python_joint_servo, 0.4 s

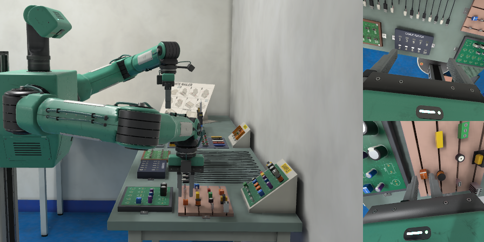R joints 89 35 -99 107 86 -82 -16, 539 -121 51, -1 -1 -100, 100 -3 -1, 24. L joints 113 59 -89 116 -71 102 -120, 481 281 292, 0 0 -100, 0 -100 0, 110. Torso joints 568. Camera 487 -1586 503, 3 99 -15, 100 -2 1
right.servo_j([1.553, 0.608, -1.726, 1.873, 1.506, -1.427, -0.275])
right.gripper.move(0.024)
left.servo_j([1.966, 1.022, -1.561, 2.022, -1.230, 1.788, -2.103])
left.gripper.move(0.110)
torso.move(0.568)

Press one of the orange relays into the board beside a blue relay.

right.servo_j([1.531, 0.604, -1.739, 1.870, 1.472, -1.409, -0.275])
